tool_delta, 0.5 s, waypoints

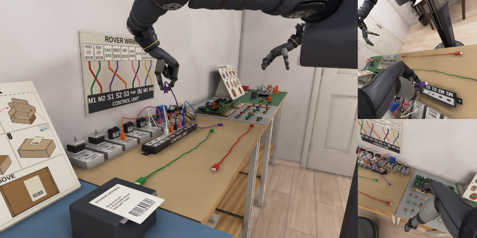R 492 45 1247, -19 94 -28, -84 0 55, 96, tips 15 -12 123, 21 106 124, 4 106 125, -13 107 122, -28 104 102. L -42 105 842, -7 100 4, -97 -6 -25, 2, tips 16 -33 124, 16 -56 125, 7 -45 63, -10 -43 56, -22 -42 51. Base. Camera 335, 0 25 97, 100 -2 0

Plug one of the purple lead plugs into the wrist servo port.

R500500500r500500500 L431558523486448440498t501487496i502512495m500500500r500500500l500500500 B500500500
